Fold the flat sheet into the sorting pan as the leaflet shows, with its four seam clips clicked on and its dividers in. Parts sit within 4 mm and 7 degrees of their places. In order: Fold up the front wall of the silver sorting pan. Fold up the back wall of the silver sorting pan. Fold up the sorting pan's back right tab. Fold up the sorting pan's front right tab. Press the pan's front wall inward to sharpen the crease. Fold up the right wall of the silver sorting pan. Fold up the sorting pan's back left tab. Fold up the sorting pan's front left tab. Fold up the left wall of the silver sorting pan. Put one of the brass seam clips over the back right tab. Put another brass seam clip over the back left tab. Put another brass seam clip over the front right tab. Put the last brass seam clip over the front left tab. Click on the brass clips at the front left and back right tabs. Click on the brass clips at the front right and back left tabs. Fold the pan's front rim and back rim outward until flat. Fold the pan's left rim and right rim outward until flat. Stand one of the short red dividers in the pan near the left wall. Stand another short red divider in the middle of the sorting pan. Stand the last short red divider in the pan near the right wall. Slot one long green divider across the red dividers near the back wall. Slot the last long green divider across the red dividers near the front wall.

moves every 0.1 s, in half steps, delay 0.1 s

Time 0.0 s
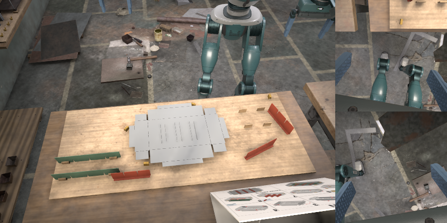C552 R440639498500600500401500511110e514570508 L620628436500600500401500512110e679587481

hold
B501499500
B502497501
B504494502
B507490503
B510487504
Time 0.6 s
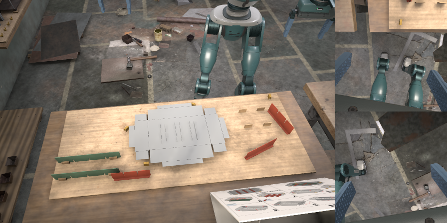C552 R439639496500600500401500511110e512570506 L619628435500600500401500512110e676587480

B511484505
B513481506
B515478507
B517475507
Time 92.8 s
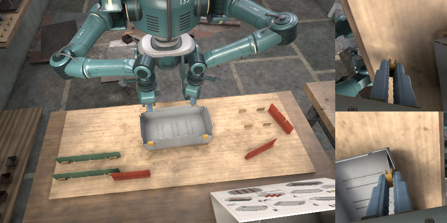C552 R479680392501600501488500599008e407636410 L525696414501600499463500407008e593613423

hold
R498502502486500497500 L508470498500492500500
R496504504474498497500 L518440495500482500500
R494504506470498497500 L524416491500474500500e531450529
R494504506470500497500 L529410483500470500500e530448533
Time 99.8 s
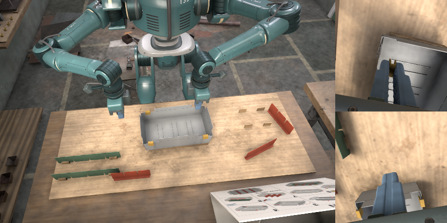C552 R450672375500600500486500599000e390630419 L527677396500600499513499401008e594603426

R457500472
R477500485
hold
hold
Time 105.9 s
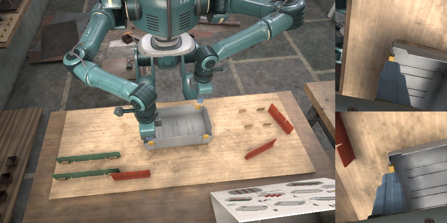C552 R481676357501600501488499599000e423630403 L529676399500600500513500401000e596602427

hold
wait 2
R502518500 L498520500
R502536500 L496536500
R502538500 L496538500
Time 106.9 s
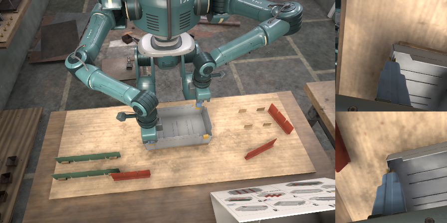C552 R481683357501600500488500599000e423634404 L528683399500600499513499401000e595605425

R498530500 L504536504
R496538500 L506544504
R496544500 L506550504
R496544500
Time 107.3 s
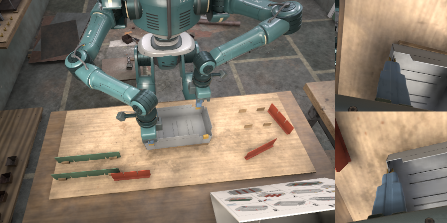C552 R481684357502600498488502599000e423634404 L528683399500600497513497401000e595606426

hold
hold
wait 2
R498540500 L506548504
R498528500 L506534502
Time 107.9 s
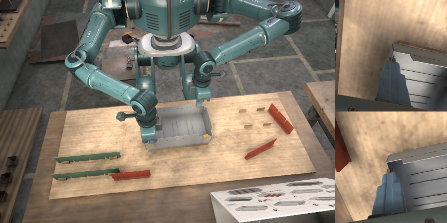C552 R481684357502600498488502599000e423634404 L528683399500600497513497401000e595606426

R500510500 L504518502
R500492498 L504500500
R498474498 L504482500
R498460500 L504466500e504474508
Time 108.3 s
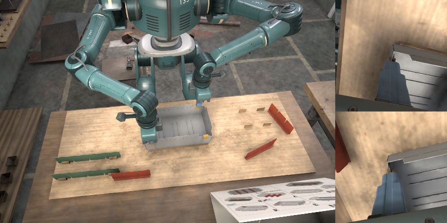C552 R481681357501600501488499599000e423633404 L528681399500600500513500401000e595605426

R498462500 L502464502
R498480500 L500478500
hold
hold
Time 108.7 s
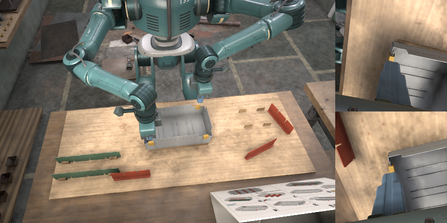C552 R481676357501600501488499599000e423630403 L529676399500600500513500401000e596602427

L500502500
L504502498
L515502483
R500502504 L528502465
R497502526 L537502446
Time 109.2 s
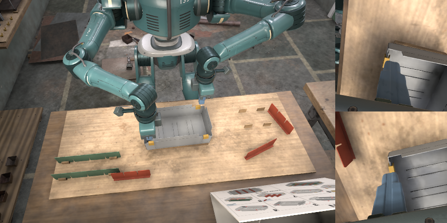C552 R481676357501600501488500599000e423630403 L531676396500600500513500401000e596602428

R493502554 L537502430
R488502578 L526502419
R488502594 L510502416
R487502600 L492502418
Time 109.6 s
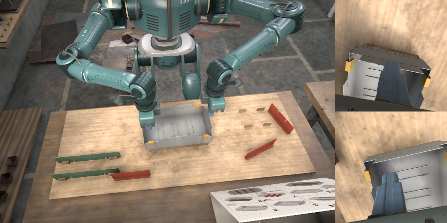C552 R479676373500600500488500599000e413632407 L537676378500600500513500401000e594606425

R487502598 L480502423
R490502582 L477502439498500498500
R493502560 L480500457
R496502532 L487500477
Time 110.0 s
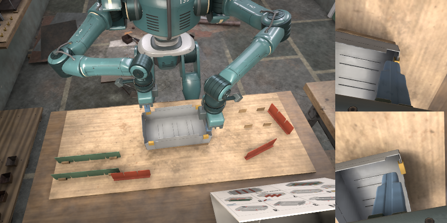C552 R477676391500600500488500599000e406634410 L533676364501600500513500401000e583609419

hold
hold
hold
R500516502
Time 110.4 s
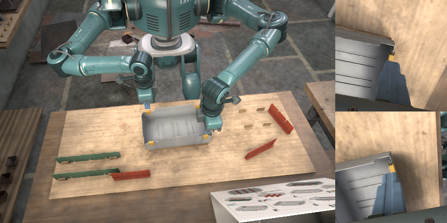C552 R477676392500600501488499599000e406634410 L532676364501600500513500401000e582609418

R500532502 L500504500
R500534502 L500520500
R500528502 L500536500
R498522502 L500534500
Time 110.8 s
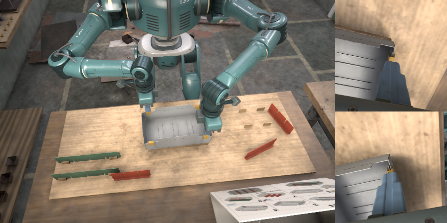C552 R477682392500600501488499599000e406637411 L532679364501600500513500401000e582610418

R498518500 L500526502e500506500
R498522500 L500520504e500502500
R496528500 L500526504
R496532502 L500534506
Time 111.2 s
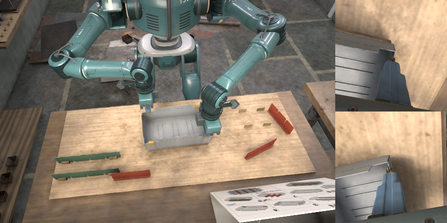C552 R477684393501600499488501599000e405638411 L532682364500600498513498401000e582611418

R496538502 L502538506
R496540502 L502540506
hold
hold
hold
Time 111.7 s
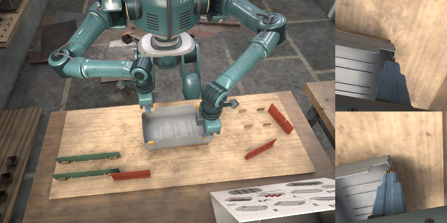C552 R477684393501600498488502599000e405638412 L532682364500600497513497401000e582611418

hold
R496538502 L502538506
R496524502 L500524504
R498508500 L500510502
R498492500 L500492500
R498474500 L502474498
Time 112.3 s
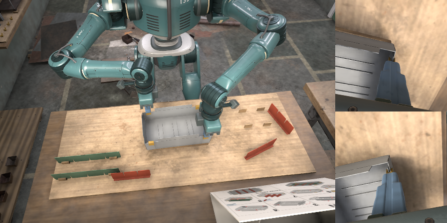C552 R477683393501600500488500599000e405638411 L532682364501600499513498401000e582611418

R498462500 L502462498
R498466500 L504466500
R498480498 L502480500
hold
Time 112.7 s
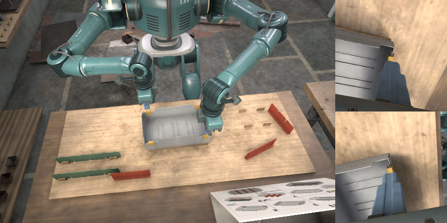C552 R476677393500600501488499599000e405635411 L533676364501600499513499401000e582608419

hold
hold
R514502501498488490500 L484502499496512508500
R530502501495476482500 L470502497489524516500
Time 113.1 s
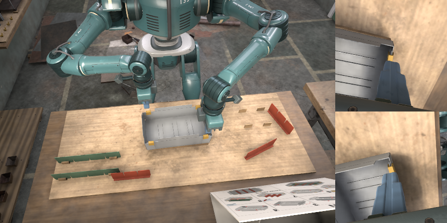C552 R478676392503600500484500599000e405635411 L532675364498600498509499400000e583608419

R534502502495472480500 L468502496487528517500
R534502502495470480500 L468500496489530518500
R534502500495472480500 L466500496489530518500
R534500500497472480500 L466500498489528520500
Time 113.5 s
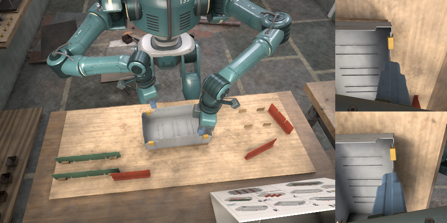C552 R485676392519598498464508593000e404637412 L524675363484598492487489401000e586611420

R534500502497472480500 L466502498489528518500
R536500504495472480500 L466500498489528518500
R534500504495472480500 L466500498489528518500
R534500504497472480500 L468498498489528518500
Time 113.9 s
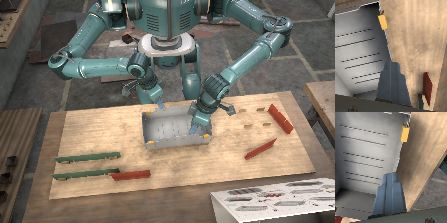C552 R492676393532595500449517584000e404640412 L518675363471595489471480406000e588614420

R534500502497472480500 L468500498489528518500
R534498502495472478500 L466500498489528520500
R532498504495472478500 L466500500489528518500
R530500503495474482500 L470498501489526516500
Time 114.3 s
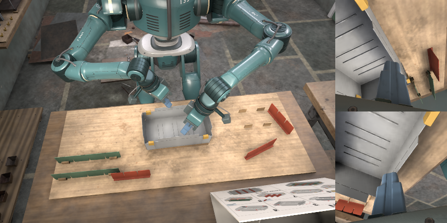C552 R500676393548588506434531569000e405644413 L509675362454588490453466419000e589621420

R518500503498484490500 L480498501494516510500
R506500500500496496500
hold
hold
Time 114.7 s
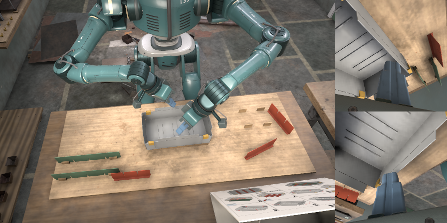C552 R502676394552585509431535564000e406646413 L507674363449586491449462423000e588623420

R498514500 L500514500e500498500
R496524502 L500526500
R496522504 L500526496
R496514508 L502522492
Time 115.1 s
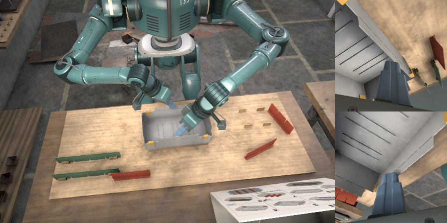C552 R502679394552585508432535564000e405647414 L507678362449586491449461423000e588624420

R495516512 L504522490
R495520514 L505530486
R493522516 L507536482
R493524518 L509542480
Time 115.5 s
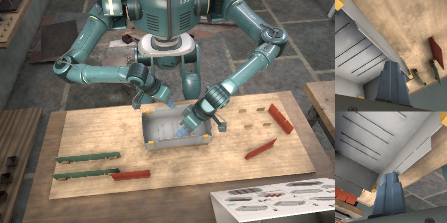C552 R502679395553585506433538564000e403648415 L507678361448585491449460424000e587625420

R493526520504498510500 L509546480505500486500
R493530520501498520500 L509548480509500476500
R493532520497498530500 L507550484511498469500
R493534518494500536514 L506548490514498465514
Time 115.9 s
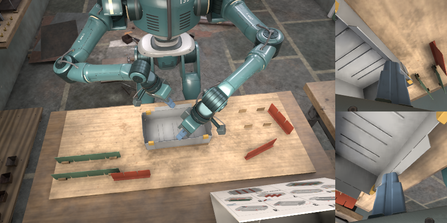C552 R502680396545589500430535562000e406646413 L507680359458591495444470423000e580623417

R493538518494500538500 L506544496516500465500
R489542518496500540500 L506542500518502465500
R487548513496502542500 L506538504518502465500
R488550505494504540500 L506538506518502465500
